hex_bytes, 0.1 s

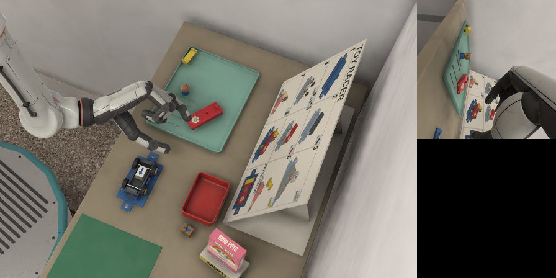R -21 1247 705, 80 48 -36, 54 -30 79, 42, tips 21 22 177, 21 110 178, 9 62 105, -14 57 94, -30 56 84. Camera 1328, 4 88 48, 100 -5 0

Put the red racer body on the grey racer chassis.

81E87782A6FE875778B13800800800800800800800800800800800800800800800
